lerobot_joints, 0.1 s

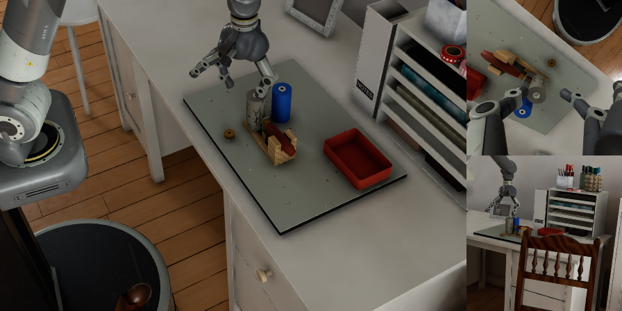R joints 24 20 28 105 -29 68 -139, 567 -5 168, 0 0 -100, -63 78 0, 61, tips 0 -43 176, 30 124 157, 0 41 178, -30 124 157. Torso joints 623. Base. Camera 179 -978 1051, 23 64 -73, 93 -36 -2
{"j1.pos": 23.9, "j2.pos": 19.8, "j3.pos": 27.8, "j4.pos": 105.1, "j5.pos": -29.2, "j6.pos": 67.8, "j7.pos": -139.0, "grip.pos": 40, "thumb_x.pos": 0.0, "thumb_y.pos": -43.1, "thumb_z.pos": 175.8, "index_x.pos": 30.3, "index_y.pos": 123.9, "index_z.pos": 157.2, "middle_x.pos": 0.0, "middle_y.pos": 41.1, "middle_z.pos": 178.3, "ring_x.pos": -30.3, "ring_y.pos": 124.1, "ring_z.pos": 157.3, "t1.pos": 623.5, "forward.pos": 0.0, "left.pos": 0.0, "turn_left.pos": 0.0}

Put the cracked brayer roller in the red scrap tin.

{"j1.pos": 22.9, "j2.pos": 23.6, "j3.pos": 28.3, "j4.pos": 100.2, "j5.pos": -31.8, "j6.pos": 69.6, "j7.pos": -143.8, "grip.pos": 41, "thumb_x.pos": 0.0, "thumb_y.pos": -43.9, "thumb_z.pos": 175.7, "index_x.pos": 30.3, "index_y.pos": 124.1, "index_z.pos": 156.9, "middle_x.pos": 0.0, "middle_y.pos": 42.3, "middle_z.pos": 177.7, "ring_x.pos": -30.3, "ring_y.pos": 125.0, "ring_z.pos": 156.4, "t1.pos": 623.5, "forward.pos": 0.0, "left.pos": 0.0, "turn_left.pos": 0.0}
